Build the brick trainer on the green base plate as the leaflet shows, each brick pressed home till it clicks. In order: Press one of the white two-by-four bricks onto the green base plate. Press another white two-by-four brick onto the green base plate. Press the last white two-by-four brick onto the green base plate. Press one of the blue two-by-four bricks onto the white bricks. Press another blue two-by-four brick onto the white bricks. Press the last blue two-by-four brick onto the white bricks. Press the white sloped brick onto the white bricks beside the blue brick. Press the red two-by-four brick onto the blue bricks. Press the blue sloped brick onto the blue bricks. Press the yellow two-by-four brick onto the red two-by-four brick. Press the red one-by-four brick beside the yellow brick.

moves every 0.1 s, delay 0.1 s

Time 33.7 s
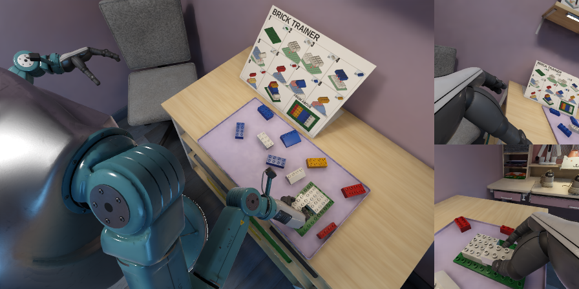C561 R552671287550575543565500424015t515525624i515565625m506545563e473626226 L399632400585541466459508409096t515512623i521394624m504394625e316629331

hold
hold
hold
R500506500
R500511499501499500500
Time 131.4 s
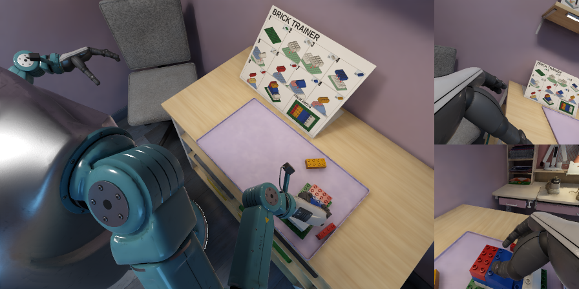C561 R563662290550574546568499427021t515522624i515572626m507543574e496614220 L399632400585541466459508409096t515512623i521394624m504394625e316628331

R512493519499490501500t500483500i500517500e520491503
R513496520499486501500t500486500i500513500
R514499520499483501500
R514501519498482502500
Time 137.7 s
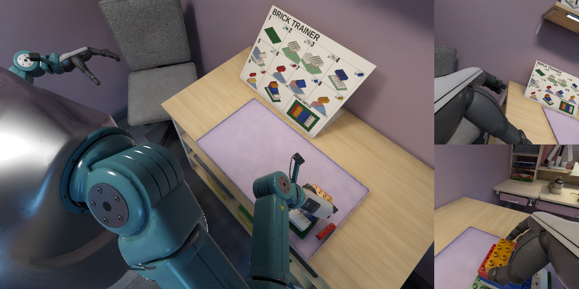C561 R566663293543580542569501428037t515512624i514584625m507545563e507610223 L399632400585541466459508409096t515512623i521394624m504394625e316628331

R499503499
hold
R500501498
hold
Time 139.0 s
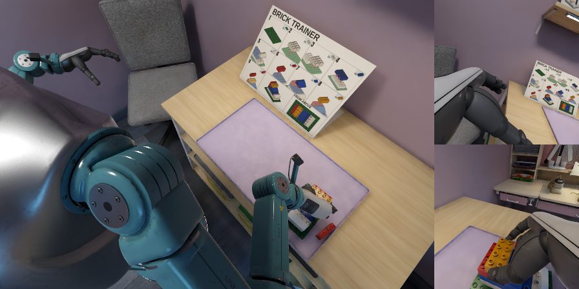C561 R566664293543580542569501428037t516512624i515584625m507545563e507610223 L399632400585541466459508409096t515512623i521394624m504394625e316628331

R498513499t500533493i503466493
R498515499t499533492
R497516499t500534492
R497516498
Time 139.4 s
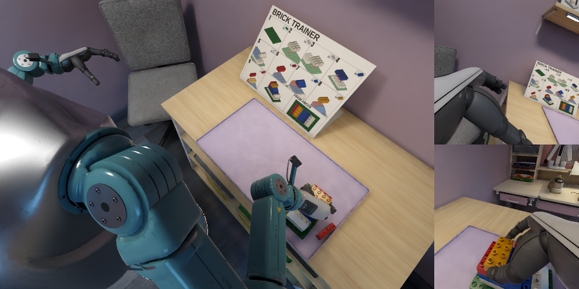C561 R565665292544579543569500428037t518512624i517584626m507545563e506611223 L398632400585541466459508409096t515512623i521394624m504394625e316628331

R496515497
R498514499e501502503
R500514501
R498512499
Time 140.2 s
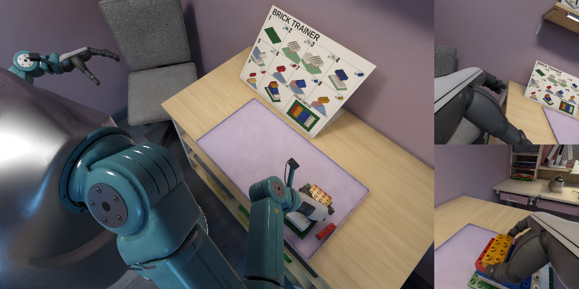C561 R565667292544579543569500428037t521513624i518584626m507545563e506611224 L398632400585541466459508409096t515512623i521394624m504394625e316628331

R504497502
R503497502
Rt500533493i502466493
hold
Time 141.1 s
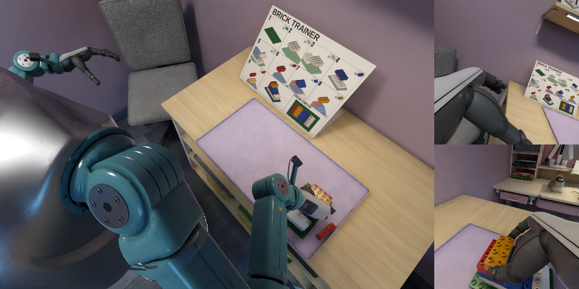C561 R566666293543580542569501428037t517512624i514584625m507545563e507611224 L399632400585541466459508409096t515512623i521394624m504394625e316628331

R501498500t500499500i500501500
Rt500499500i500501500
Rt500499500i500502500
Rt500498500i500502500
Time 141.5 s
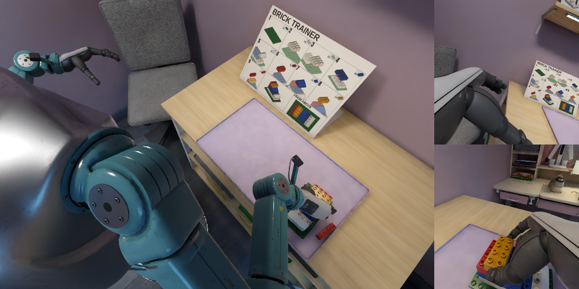C561 R566666293543580542569501428041t517509625i514587625m507545563e507611224 L399632400585541466459508409096t515512623i521394624m504394625e316628331

R500498499501500499500t500492500i501506500m500499503
R501493495504500495500t499490500i501509500m500499507e488501493
R502490490507498493500t499493500i501505500m500498507e475502486
R505490486507493493500i500501500m500500506e471496480
R507492483505488495500t499500500i500498500m500500505e473489478
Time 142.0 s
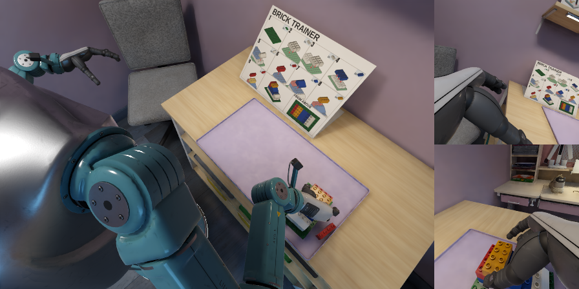C561 R567663291547575547570501428054t516500625i515595625m507543569e502611221 L399632400585541466459508409096t515512623i521394624m504394625e316628331

R508495483504484496500e476484478
R508497484504482497500e480482481
R508498484503482498500m500500501e485483485
R508499484502482498500e490484488
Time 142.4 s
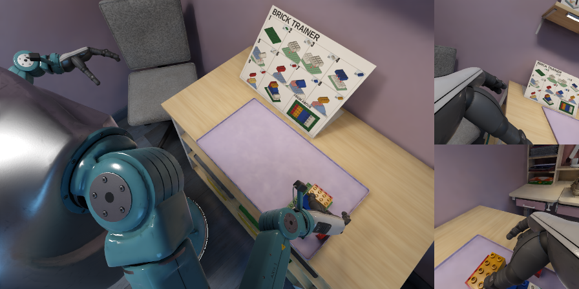C561 R570660285539569561584501445053t515500625i515593625m507543573e492605212 L399632400585541466459508409096t515512623i521394624m504394625e316628331

R508499485502482499500e497484491
R508499485501482499500e504480492
R508499485501482500500e511478494
R508501485500482500500e517479497
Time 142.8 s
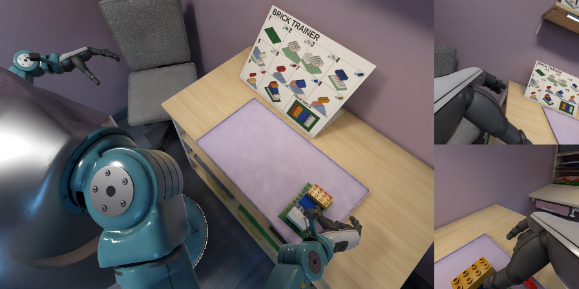C561 R572660278523567571595500469053t515500625i515593625m507543574e491597208 L399632400585541466459508409096t515512623i521394624m504394625e316628331

R510501486500482499500
R509502487499481500500e518488503
R508503487498481500500
R507505486497482501500
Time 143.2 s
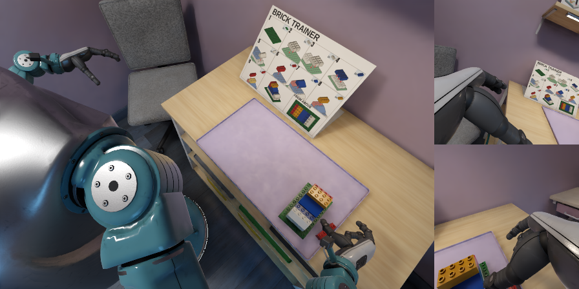C561 R576660273503567574600500496053t515500625i515593625m507543574e498590207 L399632400585541466459508409096t515512623i521394624m504394625e316628331

R507505487498482500500
R507507488498482499500
R507509490497482499500
R506510492497482499500
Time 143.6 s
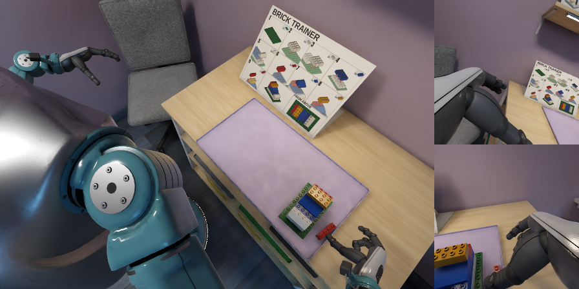C561 R578663266481570569596500526053t515500625i515593625m507543574e508591213 L399632400585541466459508409096t515512623i521394624m504394625e316628331

R504512494497482499500
R503513497497483499500
R502510499496486498500
R500507501496490498500
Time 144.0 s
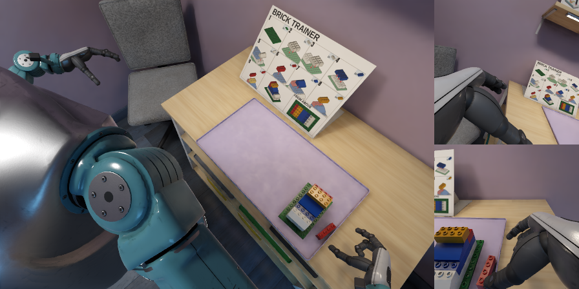C561 R579668263467573560588500548053t515500625i515593625m507543574e516595221 L399632400585541466459508409096t515512623i521394624m504394625e316628331

R499504501
hold
hold
R491509511
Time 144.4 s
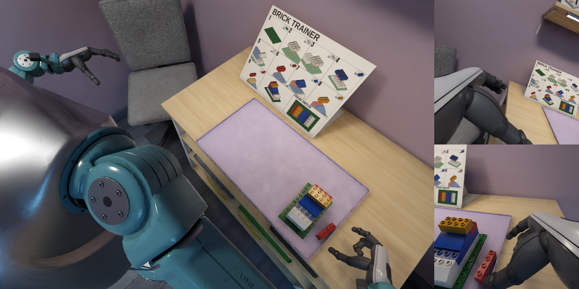C561 R579670264463575555583500555053t515500625i515593625m507543574e519596224 L399632400585541466459508409096t515512623i521394624m504394625e316628331

R483518520500502500500
R485521517
R492520509
R498515504
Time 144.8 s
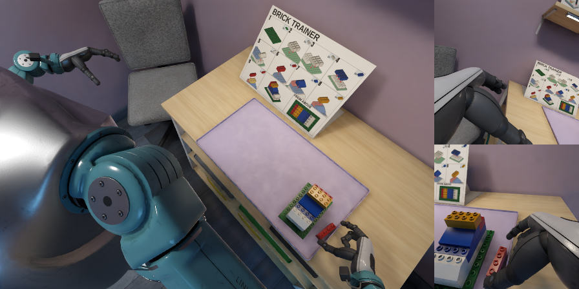C561 R574677270464575555584500554053t515500625i515593625m507543574e516600223 L398632400585541466459508409096t515512623i521394624m504394625e316628331

R499510502
hold
hold
hold
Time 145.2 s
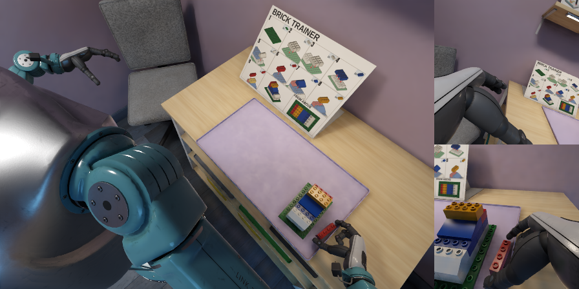C561 R573681270464575555584500554053t515500625i515593625m507543574e516602225 L399632400585541466459508409096t515512623i521394624m504394625e316628331

Rt500504500i500495500
Rt500510500i500489500
Rt500511500i500488500
Rt500510500i500489500
Rt500499500i500499500
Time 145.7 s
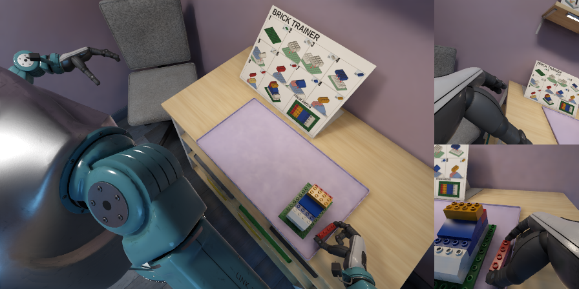C561 R573681270464575555584500554041t515508625i515584625m507543574e516602225 L399632400585541466459508409096t515512623i521394624m504394625e316628331

Rt500511499i501488499m500500499
Rt501524497i502476496m500500497
Rt502534494i503468493
R500495500502501501500m500500497
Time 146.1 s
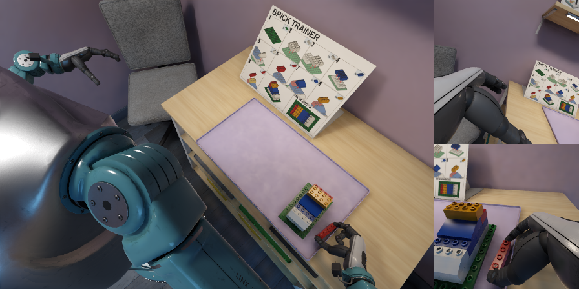C561 R573681270464575555584500554038t515509624i515582625m507543572e516602225 L399632400585541466459508409096t515512623i521394624m504394625e316628331

R501486500506502504500t502534493i504466492m500500497
R500479500509505505500m500500497
R499478501508511504500m500500497e484494482
R498480503506517503500
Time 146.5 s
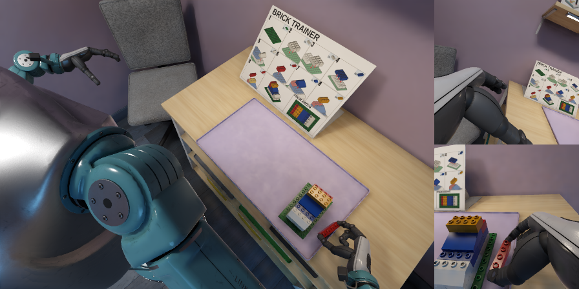C561 R573673271466567565589500546038t515510624i514582625m507543568e513600221 L399632400585541466459507409096t515512623i521394624m504394625e316628331

R498480504504519502500m500500497
R497480506503519501500
R497481507503520500500t502532494i504467493m500500497
R497482509502520500500
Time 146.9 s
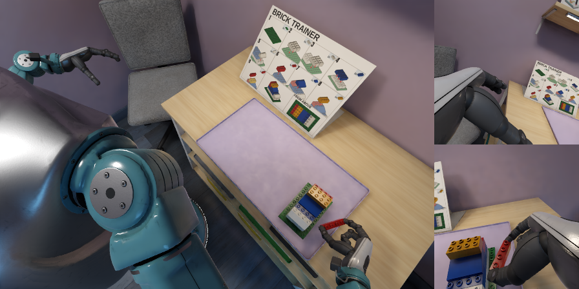C561 R573665273482564575597500523038t515510624i514582625m507543565e505596213 L399632400585541466459508409096t515512623i521394624m504394625e316628331

R497483511500520500500t502530494i504469493m500501498
R498484513499520500500t502530495
R498485514499519500500t502529495i504470494m500501499
R497487516499519500500
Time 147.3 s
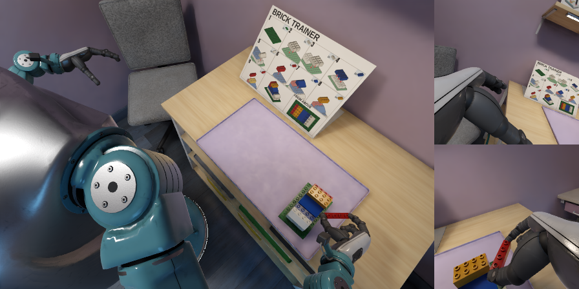C561 R573658278505564577600500494038t515510624i515582625m507544563e497591207 L399632400585541466459508409096t515512623i521394624m504394625e316628331

R497489518498519500500e493510501
R497491519497520500500t502530495i503469493e491524506
R497494520496520501500e493533512
R497497520496519502500t502531494i502468493e500535518
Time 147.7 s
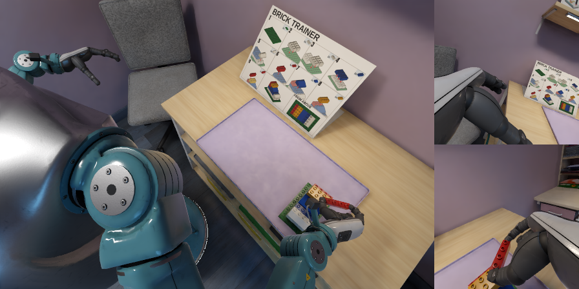C561 R572654286526567570594500465038t515510624i516582625m507545562e494595208 L399632400585541466459507409096t515512623i521394624m504394625e316628331

R498500521496519502500e507534522
R498503520496519502500
R498506519496519503500
R498509516496517503500
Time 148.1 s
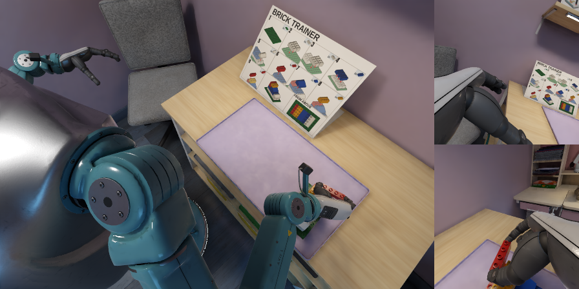C561 R572654294542571557581500441038t515510624i514582625m507545562e495610217 L399632400585541466459507409096t515512623i521394624m504394625e316628331

R499510510496514503500
R500508505497510503500t502530495i504469494e509513518
hold
hold
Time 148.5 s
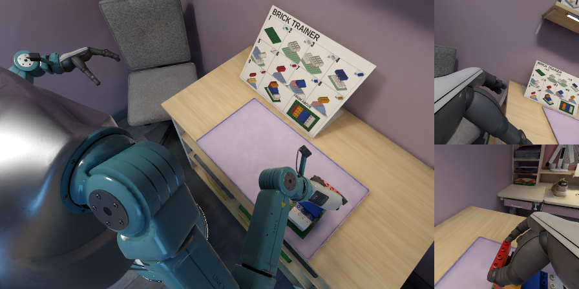C561 R572658297548575545568500427038t515510624i514582625m507545562e499621228 L399632400585541466459507409096t515512623i521394624m504394625e316628331

hold
hold
R499507500
R499512500
R499513499
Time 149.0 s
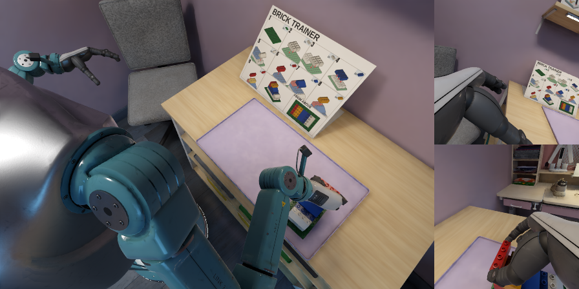C561 R572659297548575545568500427038t515510624i514582625m507545562e500621229 L399632400585541466459508409096t515512623i521394624m504394625e316629331

R499510499
R499507499
R498505499
R498503498
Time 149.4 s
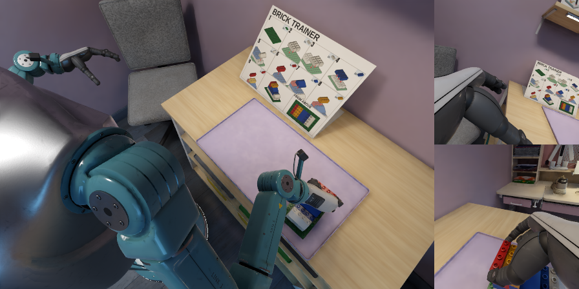C561 R571663297548575545568500427038t515510624i514582625m507545562e498622229 L399632400585541466459508409096t515512623i521394624m504394625e316629331

hold
R500501498
hold
R501501500
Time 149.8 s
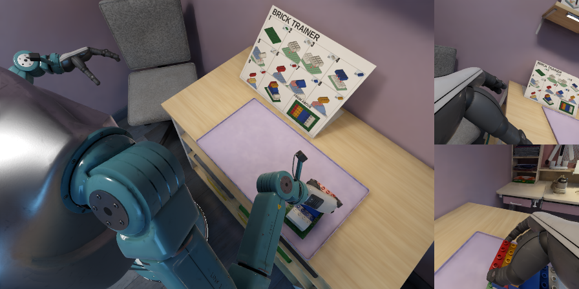C561 R571664297548575545569500427039t515509624i514581625m507545562e497622229 L399632400585541466459507409096t515512623i521394624m504394625e316629331

R502501501t501532494i504469493
R501501502
R499501502
R498501501
